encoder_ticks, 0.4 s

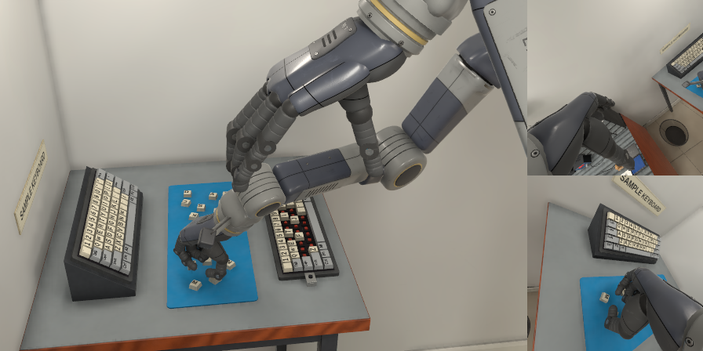R joints 0 38 -38 63 -12 -80 68, 600 -103 28, -1 0 -100, 84 -54 -1, 11, tips 18 29 106, 17 65 108, 7 44 74, -10 41 66, -21 39 59. L joints 54 94 -36 99 75 -115 35, 454 275 475, 0 0 -100, -100 0 0, 96, tips 15 12 123, 21 -106 124, 4 -106 125, -13 -107 122, -28 -104 102. Torso joints 674. Base. Camera 498 743 750, -1 -85 -52, -100 1 0
2052,2476,1617,2767,1915,1143,2819,11,18,29,106,17,65,108,7,44,74,-10,41,66,-21,39,59,2657,3121,1640,3175,2903,738,2446,96,15,12,123,21,-106,124,4,-106,125,-13,-107,122,-28,-104,102,674,0,0,2048

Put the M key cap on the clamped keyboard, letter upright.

2044,2481,1611,2695,1923,1237,2801,11,18,29,107,17,65,108,7,44,74,-10,40,66,-21,39,59,2658,3121,1641,3175,2903,737,2446,96,15,12,123,21,-106,124,4,-106,125,-13,-107,122,-28,-104,102,674,0,0,2048
